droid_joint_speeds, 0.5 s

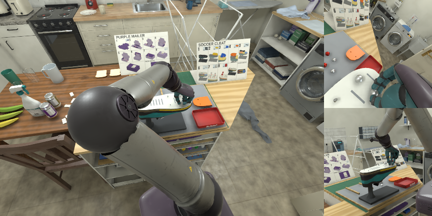R joints -57 35 -77 109 -1 52 76, 455 -118 229, 0 1 -100, 1 -100 -1, 9, tips 16 33 124, 24 58 126, 6 56 125, -10 41 58, -21 40 53. Torso joints 752. Base. Camera 16 131 754, 62 -21 -76, -31 -95 0

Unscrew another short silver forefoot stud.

[0.18, -0.80, 0.23, 0.32, -0.39, -0.77, -1.21, 1.00, 0.000, 0.000, 0.000, 0.000, 0.000, 0.000, 0.000, 0.000, 0.000, -0.002, 0.001, -0.001, 0.000, 0.000, 0.000, 0.000, 0.000, 0.000, 0.000]
